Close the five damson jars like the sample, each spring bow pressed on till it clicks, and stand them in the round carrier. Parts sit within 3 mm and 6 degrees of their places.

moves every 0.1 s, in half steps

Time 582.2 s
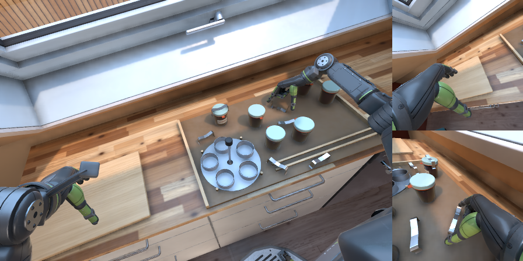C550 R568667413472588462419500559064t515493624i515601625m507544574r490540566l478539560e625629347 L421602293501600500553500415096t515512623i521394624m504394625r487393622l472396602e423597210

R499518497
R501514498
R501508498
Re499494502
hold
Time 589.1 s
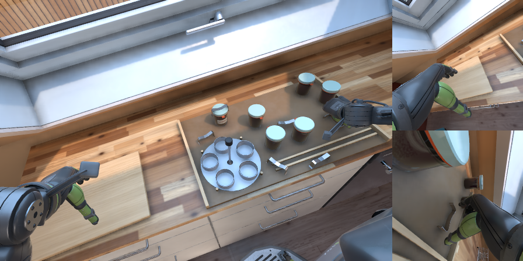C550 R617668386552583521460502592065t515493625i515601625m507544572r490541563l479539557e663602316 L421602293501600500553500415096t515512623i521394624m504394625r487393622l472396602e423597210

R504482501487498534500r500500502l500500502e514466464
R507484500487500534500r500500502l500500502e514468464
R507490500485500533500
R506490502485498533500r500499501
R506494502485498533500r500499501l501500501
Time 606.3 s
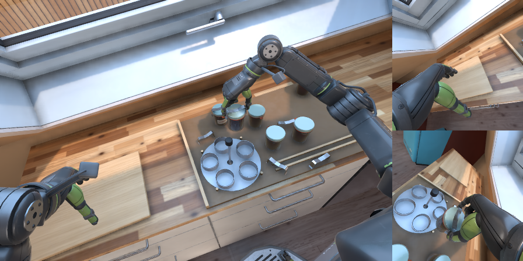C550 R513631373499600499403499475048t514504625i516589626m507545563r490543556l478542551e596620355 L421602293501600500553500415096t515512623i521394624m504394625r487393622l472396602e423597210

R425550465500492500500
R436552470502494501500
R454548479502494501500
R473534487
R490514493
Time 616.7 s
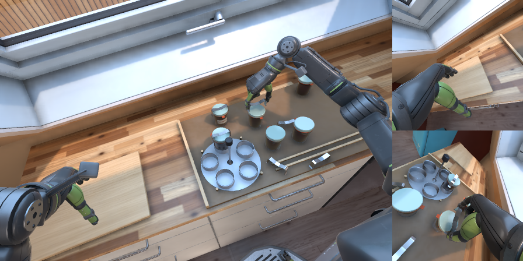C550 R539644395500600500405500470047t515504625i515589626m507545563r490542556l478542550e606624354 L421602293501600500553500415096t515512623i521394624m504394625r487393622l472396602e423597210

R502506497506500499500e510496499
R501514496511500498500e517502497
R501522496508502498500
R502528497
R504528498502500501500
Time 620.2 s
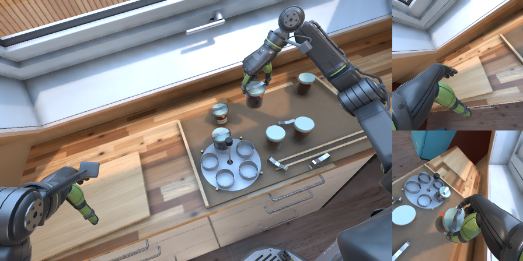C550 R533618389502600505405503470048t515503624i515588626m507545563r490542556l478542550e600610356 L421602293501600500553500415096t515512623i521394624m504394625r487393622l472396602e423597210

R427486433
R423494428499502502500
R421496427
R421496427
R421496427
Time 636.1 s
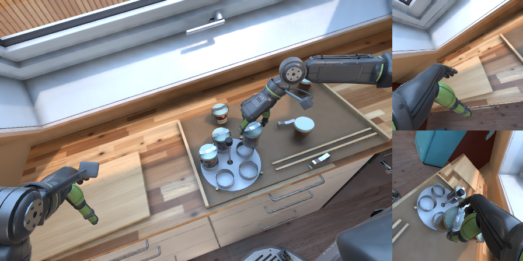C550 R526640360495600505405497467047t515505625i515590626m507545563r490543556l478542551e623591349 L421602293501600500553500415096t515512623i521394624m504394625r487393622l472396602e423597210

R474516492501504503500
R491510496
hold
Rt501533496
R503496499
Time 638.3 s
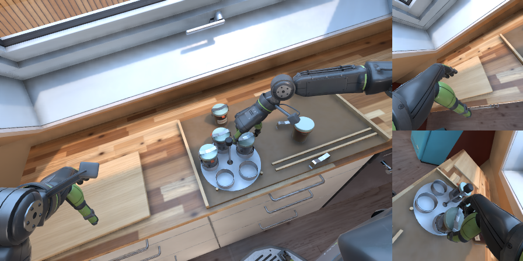C550 R523653359495600504405496469048t514504624i516590626m507545563r490543556l478542551e620595350 L421602293501600500553500415096t515512623i521394624m504394625r487393622l472396602e423597210

R502506497t500497500i500503500
Rt500495500i500504500
Rt501489499i500509499m500499505r500499502l501498502
R503498499t501490500m500498507r500498506l501498505
Rt501494500i500505500m500498507r500499505l500499504
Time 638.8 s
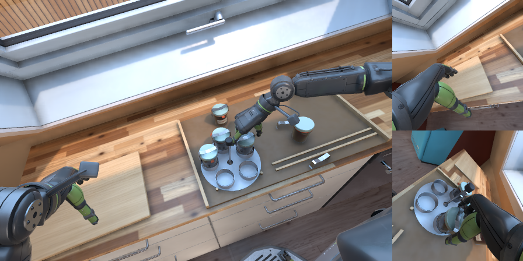C550 R523654359495600504405496469064t514492624i515600625m507543568r490541559l479540554e620595351 L421602293501600500553500415096t515512623i521394624m504394625r487393622l472396602e423597210

Rm500500506r500499503l500499503
Rm500500505r500498504l500500502
hold
Rl500500502
Rr500500502
Rl500500502
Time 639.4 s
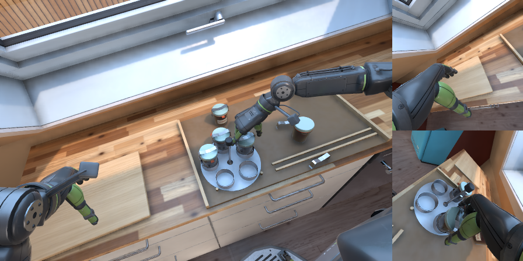C550 R523654359495600504405496469064t514492624i515600625m507543574r490539565l478539558e620595351 L421602293501600500553500415096t515512623i521394624m504394625r487393622l472396602e423597210

R501494498
R501474498r500501501
R503450499l501500501
R514444504498502499500
R528452511499504497500
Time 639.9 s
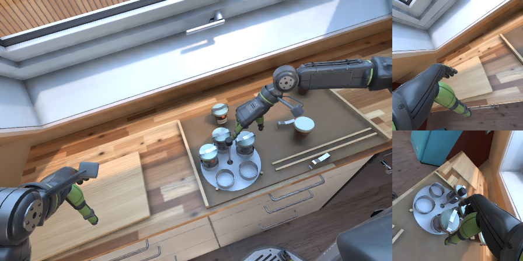C550 R524644360495600504405497470064t514492624i515600625m507543574r490540566l479539559e621593350 L421602293501600500553500415096t515512623i521394624m504394625r487393622l472396602e423597210

R552472527499506497500e533494486
R575488542497510498500e549504480
R592498553495512497500e556514477
R600500556496512495500e554520476
R600498556498514496500e551516474
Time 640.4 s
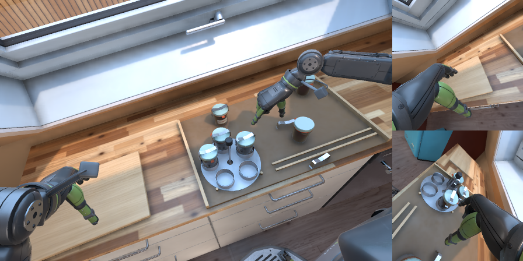C550 R546642372498600502402499480064t514492624i515600625m507543574r490540566l479539559e634595344 L421602293501600500553500415096t515512623i521394624m504394625r487393622l472396602e423597210

R600498556498514496500
R596498554496512495500
R588502548496512495500
R568514538498510496500
R544530524
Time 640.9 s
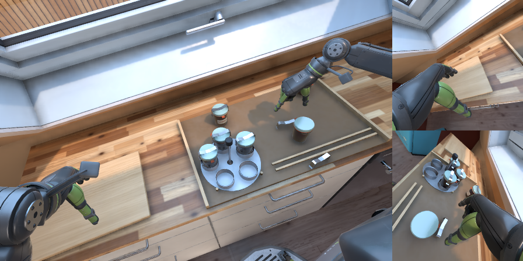C550 R568644385501600499401501490064t514492624i515600625m507543574r490540566l479539559e643599338 L421602293501600500553500415096t515512623i521394624m504394625r487393622l472396602e423597210

R523556513498502499500
R508576503
R501572498e499510502
R499552497503500499500
R499524497
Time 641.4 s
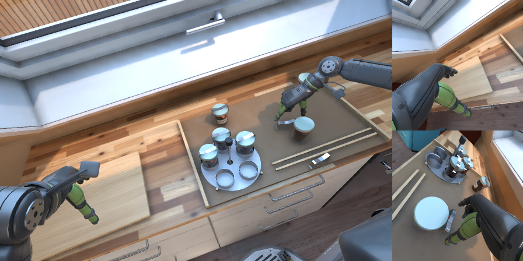C550 R570661386501600498400501491064t514492624i515600625m507543574r490540566l479539559e644603339 L421602293501600500553500415096t515512623i521394624m504394625r487393622l472396602e423597210

R501508496
hold
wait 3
R498498499
hold
R499498497
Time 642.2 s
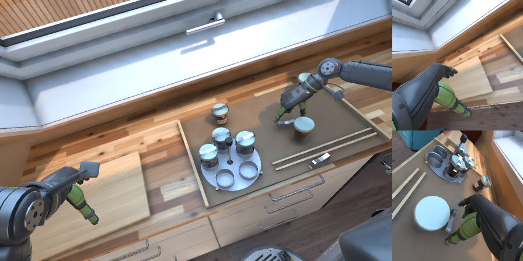C550 R569661386501600499400501491064t514492624i515600625m507543574r490540566l479539559e644603339 L421602293501600500553500415096t515512623i521394624m504394625r487393622l472396602e423597210

hold
hold
R499510497
R497522498
R497524498501500503500
R498518499
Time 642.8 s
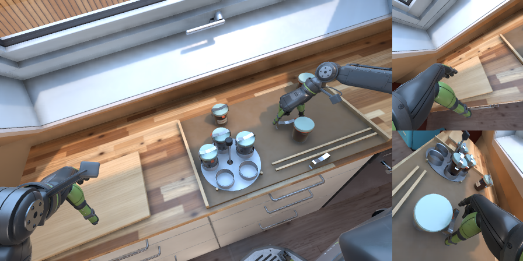C550 R569665386500600499400500491064t514492624i515600625m507543574r490540566l479539559e643604339 L421602293501600500553500415096t515512623i521394624m504394625r487393622l472396602e423597210

R501516498
R501514498
R501508498
hold
hold
Rt501506500i500495500
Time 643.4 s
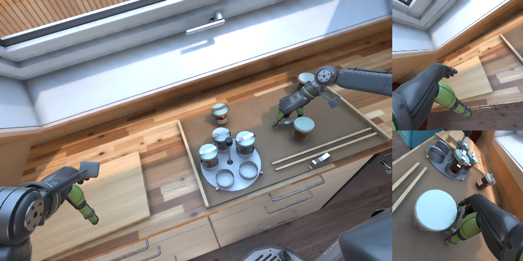C550 R569669386500600499400500491064t514493624i515600625m507543574r490540566l479539559e643605339 L421602293501600500553500415096t515512623i521394624m504394625r487393622l472396602e423597210

Rt501512500i500489500
Ri499489500
Rt500507500
Rt500508501i500493501m500500499r500500499l500500499
Rt501520500i502480500m500500497r500500497l500500498
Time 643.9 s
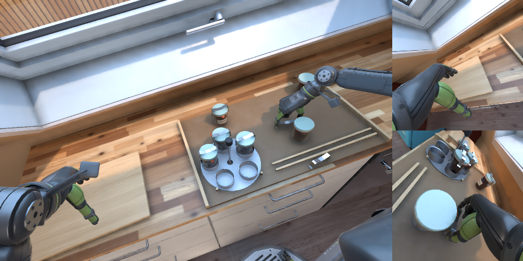C550 R569669386500600499400500491049t515503625i515590626m507543574r490540566l479539559e643605339 L421602293501600500553500415096t515512623i521394624m504394625r487393622l472396602e423597210

Rt501532497i503468497l500500497
Rt501532497m500500497r500500497
Rt501533496i502468496m500500497r500500497l501500498
R501490498m500500497l501501498
R501478498500502500500t502532496m500500497r500500497l501501498
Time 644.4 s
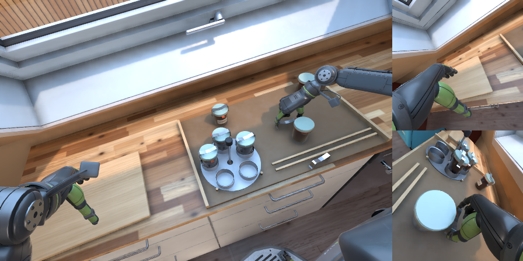C550 R569667386500600499400500491046t515505625i515589626m507543569r491540561l479540555e643605339 L421602293501600500553500415096t515512623i521394624m504394625r487393622l472396602e423597210

R501460498500510500500m500500497l500500498
R503442499500522500500m500500497r499500497l500500498
R509420511500536500500
R520408525500546500500m500500497r500501498l500501498
R527418539500550500500
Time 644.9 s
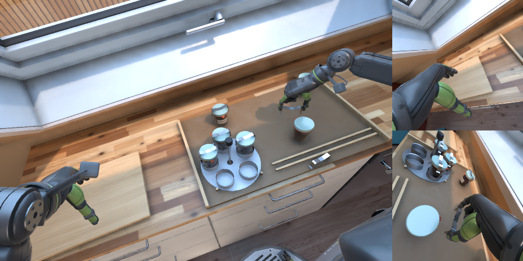C550 R572649390500600499402500520046t515505625i515589626m507543564r490540558l479541552e648603335 L421602293501600500553500415096t515512623i521394624m504394625r487393622l472396602e423597210

R532440545499554502500e509486489
R529462543499558502500m500501499r499501499l500501499e509488489
R527476539500562500500
R528484538500562500500
R530486539500562500500t502532496m500501500r500501499
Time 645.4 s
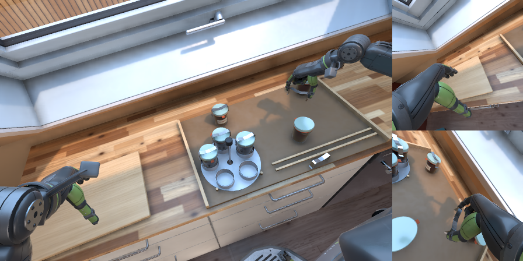C550 R580641402499600499427500569047t515505625i515589626m507544563r490542557l478542551e650601333 L421602293501600500553500415096t515512623i521394624m504394625r487393622l472396602e423597210

R530490541500558500500
R529494540500550500500
R523496534500538500500
R520496528501530498500
R523498530501536498500
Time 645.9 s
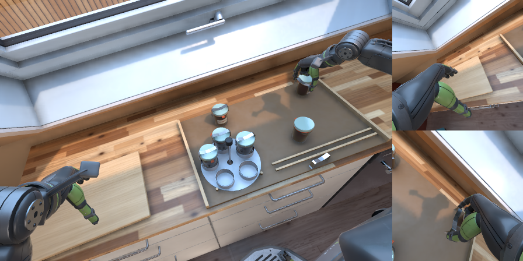C550 R587640413499600499460500592047t515505625i515589626m507545563r490542556l478542551e648599334 L421602293501600500553500415096t515512623i521394624m504394625r487393622l472396602e423597210

R526498536500546500500e482484512
R530498541500554500500e477482516
R529496543502560501500e469478522
R525500538500562500500
R525500535500562500500
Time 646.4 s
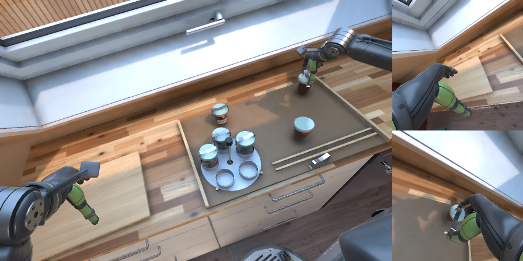C550 R594641424499600499512501599047t515505625i515589626m507545563r490542556l478542551e642595339 L421602293501600500553500415096t515512623i521394624m504394625r487393622l472396602e423597210

R530502541501550498500
R535506549501536498500
R532512543500524500500
R520514528502514501500
R511508512
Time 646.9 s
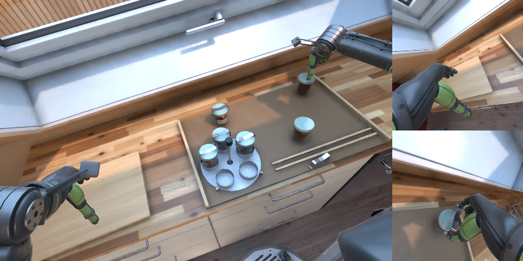C550 R601644435498600500538501593047t515505625i515589626m507545563r490542556l478542551e633594345 L421602293501600500553500415096t515512623i521394624m504394625r487393622l472396602e423597210

R503500502501502498500
hold
hold
R497510501499500497500
R496524502496502495500
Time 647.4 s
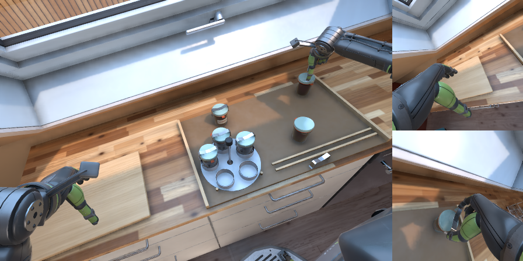C550 R601646435500600499538500592047t515505625i515589626m507545563r490542556l478542551e631594345 L421602293501600500553500415096t515512623i521394624m504394625r487393622l472396602e423597210

R499530502
R498528499
R501524498
R499524497
R501522496e495502504
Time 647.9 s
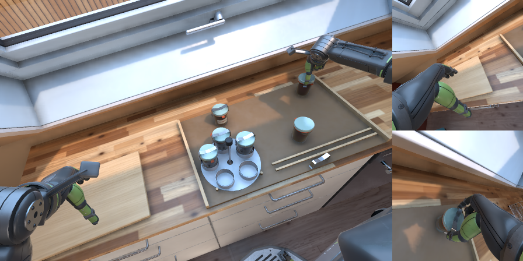C550 R601653436501600499539501592047t515504625i515589626m507545563r490542556l478542551e630597347 L421602293501600500553500415096t515512623i521394624m504394625r487393622l472396602e423597210

R501524496
R501532498
R503538499
R504538498
R506534499
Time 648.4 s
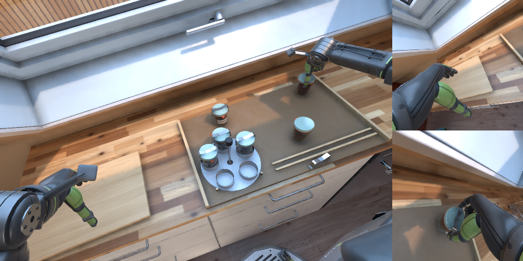C550 R600654435501600500539499592047t514506624i514590625m507545563r490542556l478542551e629597347 L421602292501600500553500415096t515512623i521394624m504394625r487393622l472396602e423597210

R506520499
R506504499
R506490499
R504480498
R502480497
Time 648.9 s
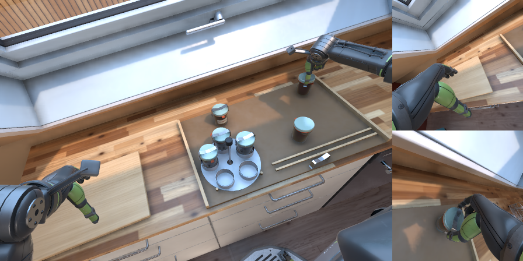C550 R601652436501600498539501592047t515505624i515590626m507545563r490542556l478542551e629596347 L421602294501600500553499415096t515512623i521394624m504394625r487393622l472396602e423597210

hold
R499488494
hold
hold
hold
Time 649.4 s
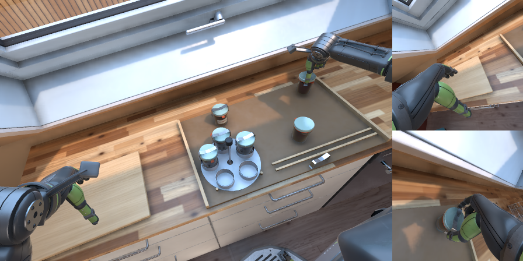C550 R601651436501600498539501592047t515505624i515590626m507545563r490542556l478542551e630596347 L421602293501600500553500415096t515512623i521394624m504394625r487393622l472396602e423597210

hold
hold
hold
hold
R501470496500496500500
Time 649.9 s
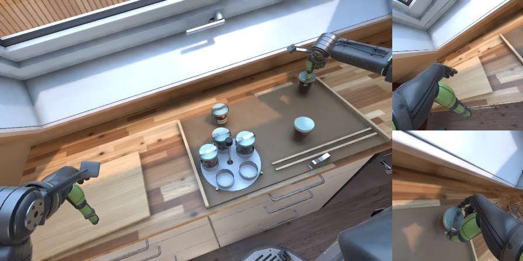C550 R601651436501600498539501592047t515505624i515590626m507545563r490542556l478542551e630596347 L421602293501600500553500415096t515512623i521394624m504394625r487393622l472396602e423597210

R499444497500490500500
R498414496501484498500e502474494
R497396493501482498500e500468493
R493386488500480500500e497462491
R488388482500478500500
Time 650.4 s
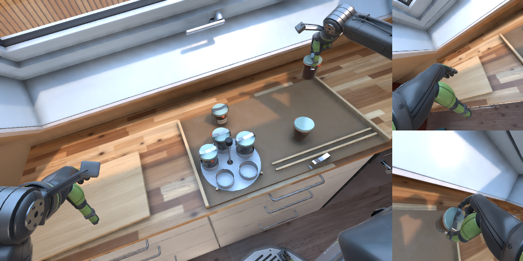C550 R600627435502600499524501597047t515505624i515590626m507545563r490542556l478542551e631589344 L421602293501600500553500415096t515512623i521394624m504394625r487393622l472396602e423597210

R477392473500478500500
R467400464500480500500
R454414453502478501500
R450432445502476501500
R455452449500470500500e510484488
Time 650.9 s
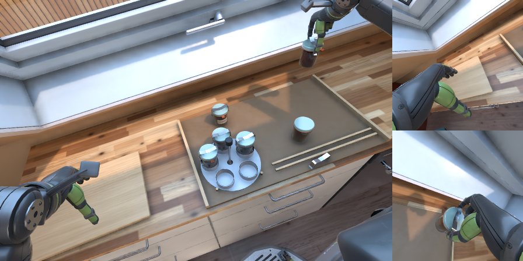C550 R590605424502600500502500600047t515505624i515590626m507545563r490542556l478542551e632582341 L421602293501600500553500415096t515512623i521394624m504394625r487393622l472396602e423597210

R459466454500466500500e512492489
R455476451500462500500e511494491
R450482445500462500500
R440484434500462500500
R431488426500464500500
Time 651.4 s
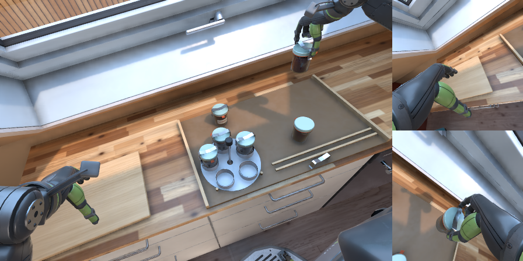C550 R576601409502600501468500595047t515505624i515590626m507545563r490542556l478542551e635581339 L421602293501600500553500415096t515512623i521394624m504394625r487393622l472396602e423597210

R424492419502464501500
R424496419501466503500e501496498
R426496420499466502500e496492499
R426494420499466502500e489488502
R424496419499466502500e482488505
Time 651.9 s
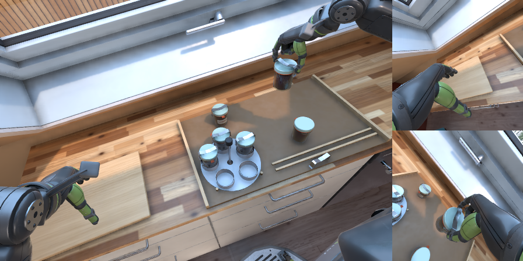C550 R555600388501600502439499579047t515505624i515590626m507545563r490542556l478542551e635580338 L421602293501600500553500415096t515512623i521394624m504394625r487393622l472396602e423597210

R425494417500466500500e478486507
R425494417500466500500e476486508
R424494419501466503500e470484509
R426496420501466503500e465484510
R426496420500464500500e460480510
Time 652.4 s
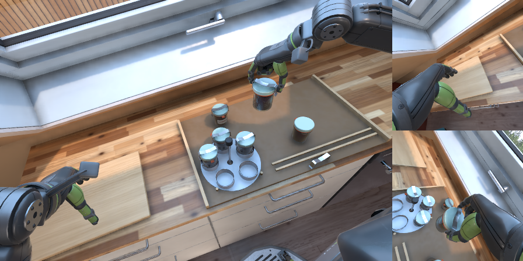C550 R534600367500600503417498556047t515505624i515590626m507545563r490542556l478542551e628576341 L421602293501600500553500415096t515512623i521394624m504394625r487393622l472396602e423597210

R426496420499464502500e455480511
R427496421499466502500e452482511
R434500425499464502500e452486511
R442506435501464503500
R451510446501462503500
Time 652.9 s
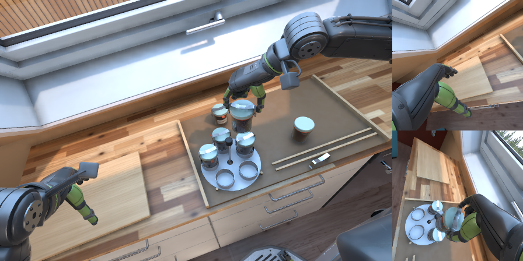C550 R516602348498600503403498525047t515505624i515590626m507545563r490542556l478542551e616572344 L421602293501600500553500415096t515512623i521394624m504394625r487393622l472396602e423597210

R460514455499462502500
R464520457499466502500
R460532455502470501500
R458550451502474501500e460514514
R456572450499476502500e457520515
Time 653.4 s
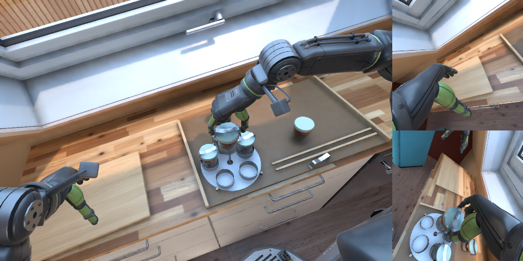C550 R504612336497600502400497496047t515505624i515590626m507545563r490542556l478542551e605575348 L421602293501600500553500415096t515512623i521394624m504394625r487393622l472396602e423597210

R466588461499476502500e462532518
R475596472500476500500e470544521
R488598485500478500500e480550520
R498592492501480503500e486552517
R502570497501484503500e491544513
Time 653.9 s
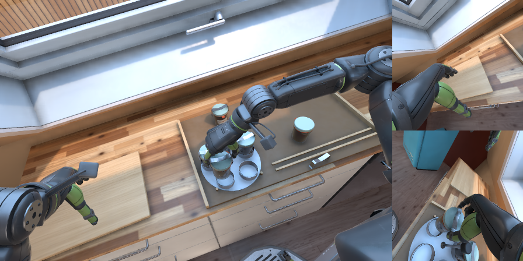C550 R499638330497600501403497475047t515505624i515590626m507545563r490542556l478542551e598586353 L421602293501600500553500415096t515512623i521394624m504394625r487393622l472396602e423597210

R504546498499488502500e495530508
R503522499500494500500
hold
hold
hold
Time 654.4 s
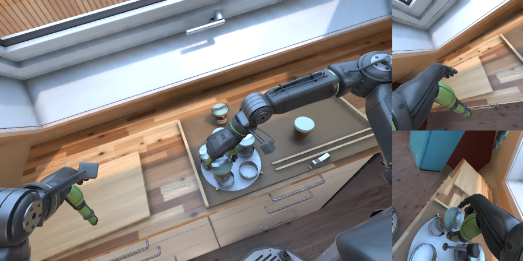C550 R499643330497600501404497472047t515505624i515590626m507545563r490542556l478542551e597590354 L421602293501600500553500415096t515512623i521394624m504394625r487393622l472396602e423597210

hold
hold
hold
R506494499
hold
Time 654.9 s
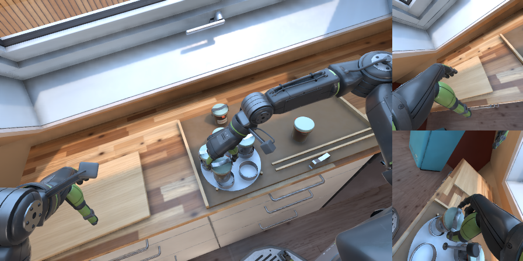C550 R499643330497600501404497472047t515505624i515590626m507545563r490542556l478542551e597590354 L421602293501600500553500415096t515512623i521394624m504394625r487393622l472396602e423597210

R504496501
hold
hold
hold
R508504498498500499500
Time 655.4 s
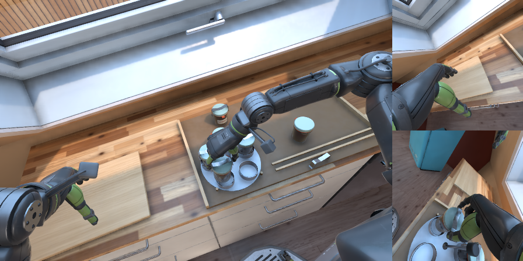C550 R499643330497600501404497472047t515505624i515590626m507545563r490542556l478542551e597590354 L421602293501600500553500415096t515512623i521394624m504394625r487393622l472396602e423597210

R512510496496498499500
R511516498496498499500
R507516500
R506522499
R504526498
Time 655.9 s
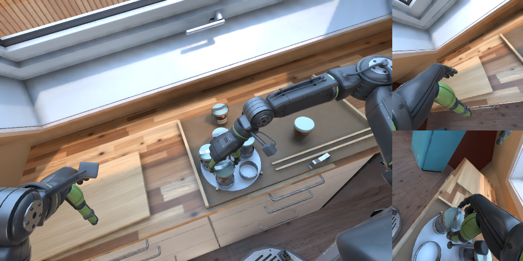C550 R501649330497600498404497471047t515505624i515590626m507545563r490542556l478542551e599594354 L421602293501600500553500415096t515512623i521394624m504394625r487393622l472396602e423597210

R502524497
R503518499
R503510499
hold
hold
hold
